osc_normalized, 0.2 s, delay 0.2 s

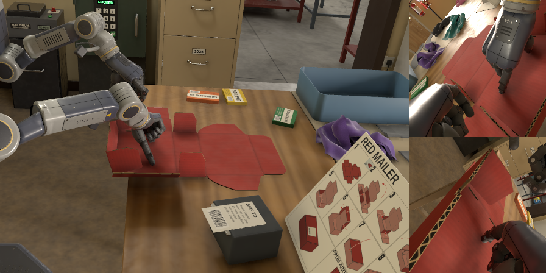R 565 -6 12, 39 0 -92, 2 100 1, 74, tips 14 -14 122, 15 107 123, 7 43 74, -10 41 66, -21 39 60. L 495 134 88, 6 2 -100, -91 41 -5, 31, tips 15 -15 107, 16 -78 108, 6 -44 74, -10 -40 66, -21 -39 60. Base. Camera 550 -1104 675, 12 86 -49, 99 -9 9

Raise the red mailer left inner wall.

[0.000, 0.000, 0.000, 0.000, 0.000, 0.000, -0.22, 0.000, 0.000, 0.000, 0.000, 0.000, 0.000, 0.000, 0.000, 0.000, 0.000, 0.000, 0.000, 0.000, 0.000, 0.000, 0.022, 0.156, 0.015, -0.086, -0.057, -0.199, 0.37, 0.000, 0.000, 0.000, 0.000, 0.000, 0.000, 0.000, 0.000, 0.000, 0.000, 0.000, 0.000, 0.000, 0.000, 0.000, 0.000, 0.000, 0.000]
